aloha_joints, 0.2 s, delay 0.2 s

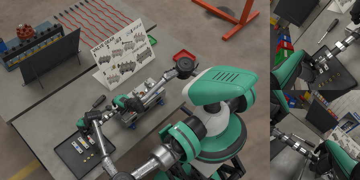R joints 106 -17 -93 79 -130 90 -85, 452 247 141, 20 1 -98, 98 6 20, 23, tips 15 20 124, 15 73 125, 7 43 74, -10 40 66, -21 39 60. L joints 128 93 -110 113 77 -79 20, 441 445 133, -21 13 -97, -98 -5 21, 2, tips 15 -34 124, 16 -58 126, 7 -45 63, -10 -43 56, -22 -42 51. Torso joints 227. Base. Camera -257 697 1404, 47 -38 -80, -65 -76 -2
[2.240, 1.626, -1.923, 1.975, 1.336, -1.379, 0.351, 0.02, 0.015, -0.034, 0.124, 0.016, -0.058, 0.126, 0.007, -0.045, 0.063, -0.010, -0.043, 0.056, -0.022, -0.042, 0.051, 1.855, -0.305, -1.622, 1.387, -2.270, 1.572, -1.485, 0.24, 0.015, 0.020, 0.124, 0.015, 0.073, 0.125, 0.007, 0.043, 0.074, -0.010, 0.040, 0.066, -0.021, 0.039, 0.060, 0.227, 0.000, 0.000, 0.000]

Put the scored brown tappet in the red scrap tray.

[2.243, 1.626, -1.919, 1.976, 1.338, -1.386, 0.355, 0.00, 0.021, -0.063, 0.111, 0.022, -0.028, 0.111, 0.007, -0.045, 0.063, -0.010, -0.042, 0.056, -0.022, -0.042, 0.051, 1.882, -0.300, -1.593, 1.387, -2.249, 1.587, -1.505, 0.28, 0.015, 0.017, 0.124, 0.015, 0.076, 0.125, 0.007, 0.044, 0.073, -0.010, 0.041, 0.066, -0.021, 0.039, 0.060, 0.227, 0.000, 0.000, 0.000]
